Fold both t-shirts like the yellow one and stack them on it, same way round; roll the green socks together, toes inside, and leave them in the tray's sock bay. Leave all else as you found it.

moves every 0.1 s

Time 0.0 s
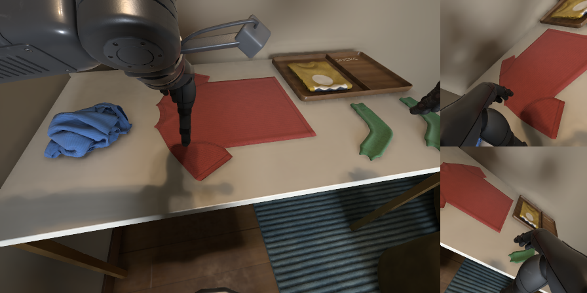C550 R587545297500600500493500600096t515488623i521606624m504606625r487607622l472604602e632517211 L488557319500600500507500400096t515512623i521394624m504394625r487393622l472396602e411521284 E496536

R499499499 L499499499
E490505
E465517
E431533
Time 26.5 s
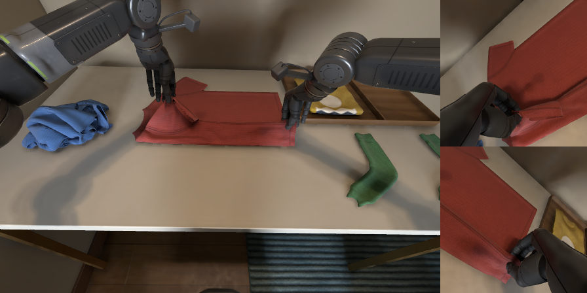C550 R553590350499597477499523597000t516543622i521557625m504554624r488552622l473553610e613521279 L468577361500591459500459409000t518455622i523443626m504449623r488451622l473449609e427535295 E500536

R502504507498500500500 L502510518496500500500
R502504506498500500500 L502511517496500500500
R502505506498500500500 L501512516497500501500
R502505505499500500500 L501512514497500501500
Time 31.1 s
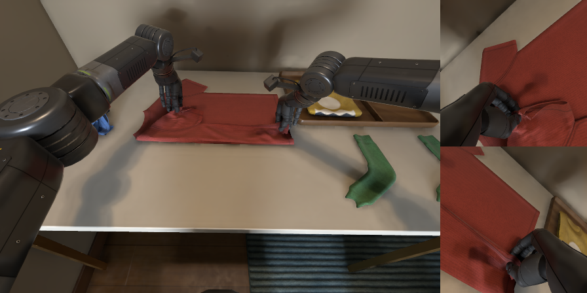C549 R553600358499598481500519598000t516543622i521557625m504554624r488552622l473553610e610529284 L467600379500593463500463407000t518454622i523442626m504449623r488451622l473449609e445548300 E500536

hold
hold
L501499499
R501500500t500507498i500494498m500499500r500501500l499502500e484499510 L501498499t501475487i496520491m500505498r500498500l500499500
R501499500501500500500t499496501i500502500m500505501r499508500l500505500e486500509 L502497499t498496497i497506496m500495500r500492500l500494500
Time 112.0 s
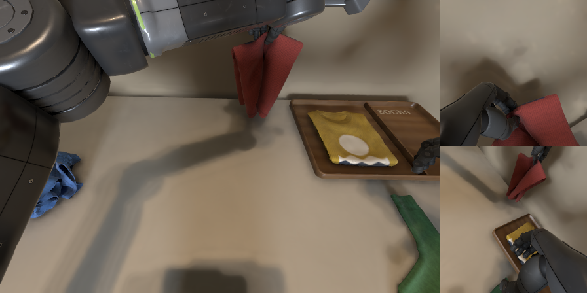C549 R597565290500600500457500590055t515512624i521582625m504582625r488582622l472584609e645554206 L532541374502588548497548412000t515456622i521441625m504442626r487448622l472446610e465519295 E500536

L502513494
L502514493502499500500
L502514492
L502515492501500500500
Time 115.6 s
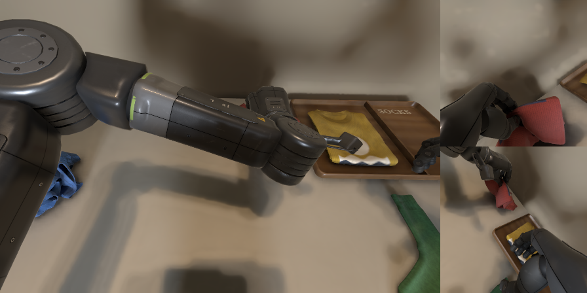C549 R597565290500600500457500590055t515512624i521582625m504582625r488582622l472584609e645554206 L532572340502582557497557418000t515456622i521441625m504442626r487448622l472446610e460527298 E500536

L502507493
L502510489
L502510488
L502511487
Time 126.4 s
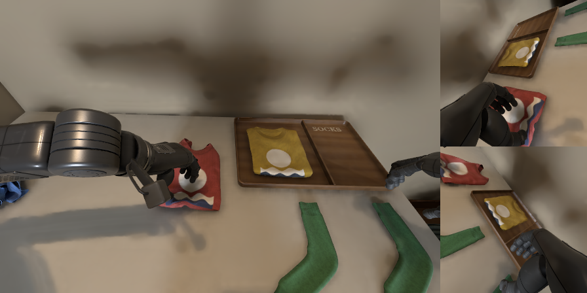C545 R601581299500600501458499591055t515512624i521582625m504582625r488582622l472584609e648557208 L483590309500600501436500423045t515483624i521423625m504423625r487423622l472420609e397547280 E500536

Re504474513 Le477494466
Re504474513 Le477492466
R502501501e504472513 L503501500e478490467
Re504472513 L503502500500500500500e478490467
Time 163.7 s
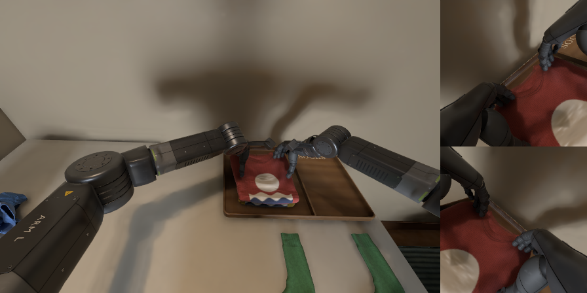C541 R564623371486599497478500598084t515497624i521596625m503597626r487597621l473596607e626571282 L528622371514599497477501403084t515503625i521404625m504404626r488403622l473406607e455571307 E500536

R502484498m500499500 L501484499
R502484498m501499499r500499501 L500485499t500499500m500501500e472489500
R504484495m501498499 L497484496500500501500
R506483490500499499500t500502500i500498500r500498500l499500500 L492483492t499498500i500501500r500501500l499498499
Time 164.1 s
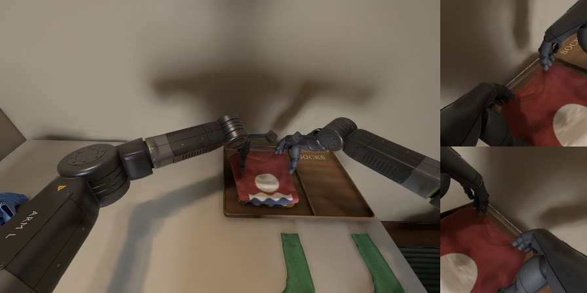C541 R564616370486599497478500598084t515497624i521596625m504596625r487597622l473596607e627569281 L527616370513599498477501403083t516502625i521404625m504404626r488403622l473406607e453567308 E500536

R510482482500499498500t500503500r500498500 L485482485500501502500t500496500i499503500r500502500
R513481474500498497500t500509501i499496501m500498501r500497500l500499500 L479481479500502503500t500499500i500502500m500501500r500501500l499500500
R515482468500498497500t500501500i500499500m500499500e509485492 L474482474501502504500t500497500i500502500r500503500
R516484466501498497500t500508500i500496500m500497500r500497500l499500500e510485490 L471483471501502504500t500490501i500506501m500503500r500504500l500499500
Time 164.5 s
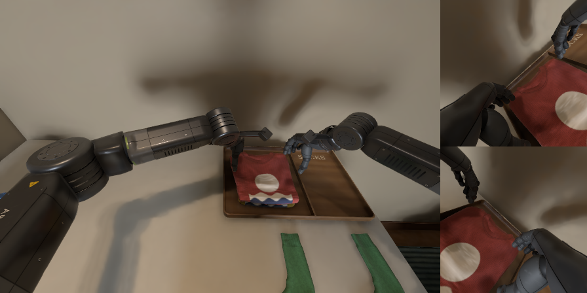C541 R569608361490600498476499597075t515503625i521593626m504594626r487594622l473592608e634564274 L519608363510599499476501403078t515499625i521407625m504405626r488405622l473408608e442562307 E500536

R516488467500498497500t500499500i500501500m500499500r500499500l499502500e508487491 L471487472500502504500t500498500i500502500m500504500
R516491470500498498500t500501500i499500500m500499500r500497500l499501500 L472490476500502503500t500496500i500503500m500501500r500503500l499500500
R514494473500498498500t500507500i500496500m500496500 L473492479500502502500t500503499i500499499m500501499r500501500l500501500
R514495474500498498500t500501500i500497500r500497500l500499501 L473494480499502502500t500499500i500501500m500501500r500502500l500502501
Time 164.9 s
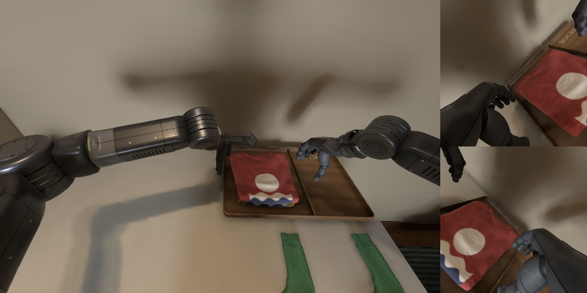C541 R575603349494600500474499597071t515506625i521591626m504592625r487591622l472592608e641561264 L506603353506600500473502404070t515494625i521411625m504408625r488409622l472408608e429560304 E500536

R513495475499497498500i500501500m500499500 L474494480499502502500t500491500i500505500m500504500e447494476
R513495475t500504500i500498500m500498500r500498500l500498501 L474495481500502503500t500499500i500502500m500504500r500503500l500502501
R512497476499498499500t500499499i500500499 L474495482500502502500t500497500i500503500m500501500
R512498477500498499500t500500499i500497500m500497500r500498500l500498501 L475496483500502502500t500503500i500499500m500502500
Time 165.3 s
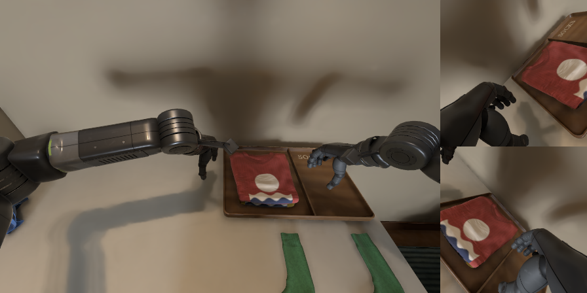C541 R579600339497600500472499596065t515509625i521589626m504589625r487589622l472590609e645558254 L495600345503600500471501404064t515491625i521413625m504411625r488412622l472410609e418557300 E500536

R512498479500497499500t500501500i500499500 L475496484500502502500m500502500r500501500l500501500
R511498480t500508500i500496500m500497500r500498500l500498500 L476497485500502502500t500501500i500501500r500502500l500501500
R511499481499498499500t500501500i500501500m499500500 L477498486t500499500m499500500l500501500
R510500482499498499500t500504500i500498500m500498500r500498500 L478499487499502501500t500493500i500504500m500501500r500502500l500501500
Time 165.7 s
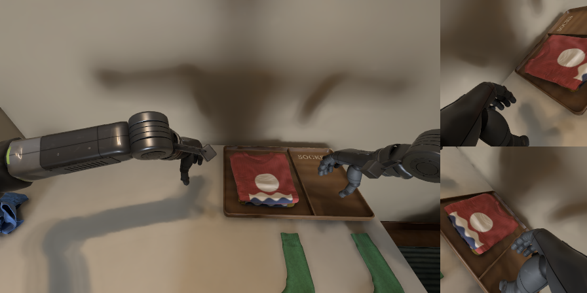C541 R583598331499600500470499595059t515512624i521586625m504586625r487587622l472587609e648557245 L485598339501600501469501405063t515492625i521414625m504413625r488413622l472411609e408556294 E500536

R510501483499498499500t500497500 L479500488499502501500t500501500i500501500
R509502484499498500500i500499500m500498500l500499500 L481500489500502501500t500494500i500504500m500503500r500501500l500501500
R508502485499498500500i500498500r500499500 L483500490t500502500i500499500
R507502487499498500500 L484501492500501501500i500499500
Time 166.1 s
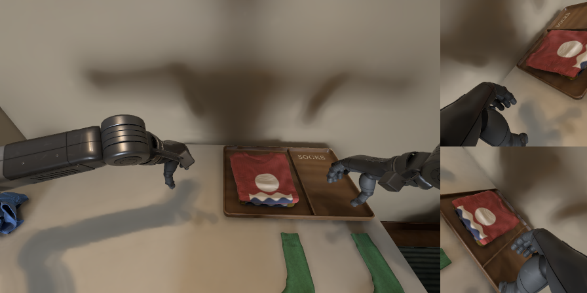C541 R587598324500600500468500595060t515510624i521585626m504585625r487585622l472587609e649555238 L476598335501600501466501406056t515488625i521417625m504415625r488415622l473413609e400556287 E500536

R505502492 L490501495499501501500
hold
hold
hold
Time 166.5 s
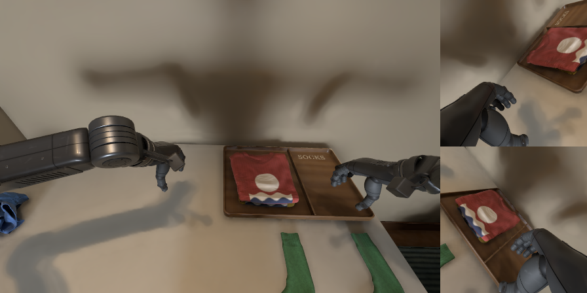C541 R588598322500600500467500594060t515509624i521584626m504585625r488585622l472587609e650555235 L473597333500600501466501406059t515490625i521416625m504416625r488415622l473413609e398556285 E500536

B500502500
B499508500
B497519499
B495530498
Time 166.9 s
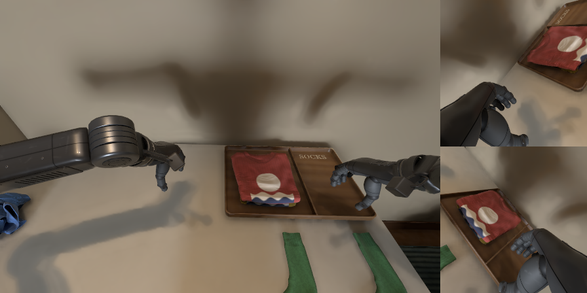C541 R587598322500600500467500594060t515509624i521584626m504585625r488585622l472587609e647555235 L472597333499600500466500406059t515490625i521416625m504416625r488415622l473413609e395556284 E500536

R497501499500499500500 L498502499 B494540498
B493548498
R501502499 B492554498
B491558497
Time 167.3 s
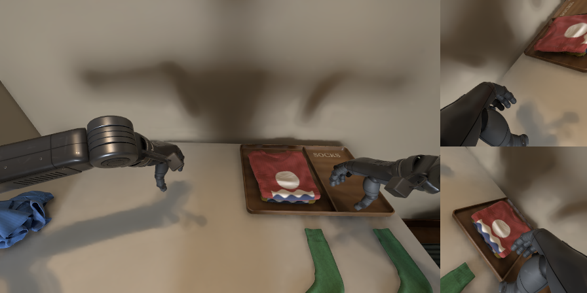C541 R587598322500600501467500594060t515509624i521584626m504585625r488585622l472587609e649555236 L472598333500600500466500406060t515490625i521416625m504416625r488415622l473413609e397556284 E500536

B491561497
B490562497
B490561497
B491559497
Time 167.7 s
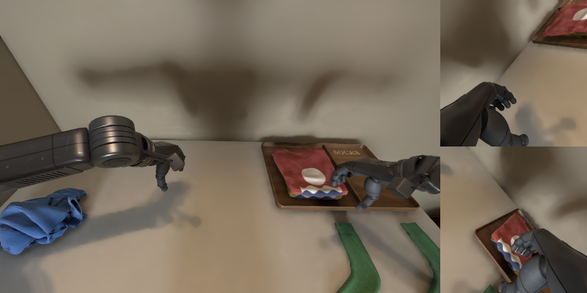C541 R588598322500600501467500594060t515509624i521584626m504585625r488585622l472587609e650554235 L473598333500600500466500406060t515490625i521416625m504416625r488415622l473413609e398556285 E500536

B492553497
B493546498
R504504501 B494538498
B496527499
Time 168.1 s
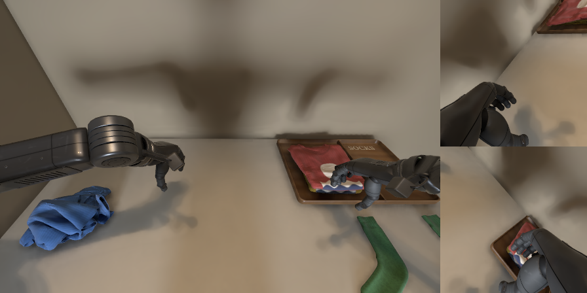C541 R584599322499600500467499594060t515509624i521584626m504585625r488585622l472587609e641554237 L469596334498600501465500406060t515490625i521416625m504416625r488415622l473413609e388555284 E500536

R482493502 B498517500
hold
R492496500
hold
